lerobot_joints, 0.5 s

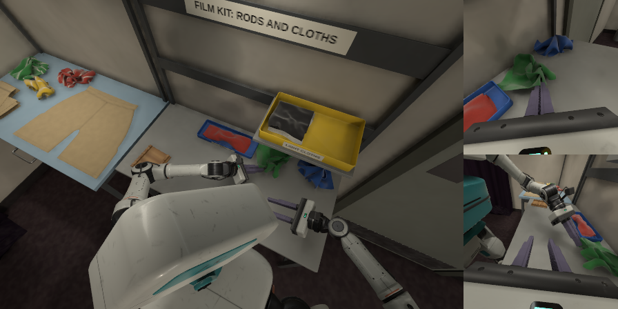R joints 81 76 -102 123 146 -38 -84, 354 -102 135, 3 91 -42, 100 -4 0, 39. L joints 45 37 -66 112 -148 45 29, 531 -1 51, 59 -58 -57, -71 -71 -1, 2. Torso joints 327. Base. Camera 79 -79 973, 44 22 -87, 44 -90 -1
{"right_j1.pos": 81.1, "right_j2.pos": 76.3, "right_j3.pos": -102.1, "right_j4.pos": 122.6, "right_j5.pos": 146.4, "right_j6.pos": -37.7, "right_j7.pos": -83.9, "right_grip.pos": 30, "left_j1.pos": 45.2, "left_j2.pos": 37.0, "left_j3.pos": -66.2, "left_j4.pos": 111.7, "left_j5.pos": -148.3, "left_j6.pos": 45.3, "left_j7.pos": 28.9, "left_grip.pos": 2, "t1.pos": 326.8, "forward.pos": 0.0, "left.pos": 0.0, "turn_left.pos": 0.0}

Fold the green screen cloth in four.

{"right_j1.pos": 81.2, "right_j2.pos": 76.3, "right_j3.pos": -102.1, "right_j4.pos": 122.7, "right_j5.pos": 146.4, "right_j6.pos": -37.7, "right_j7.pos": -83.8, "right_grip.pos": 30, "left_j1.pos": 56.8, "left_j2.pos": 41.8, "left_j3.pos": -65.8, "left_j4.pos": 121.5, "left_j5.pos": -127.8, "left_j6.pos": 65.5, "left_j7.pos": 25.5, "left_grip.pos": 0, "t1.pos": 326.8, "forward.pos": -0.1, "left.pos": 0.0, "turn_left.pos": 0.0}
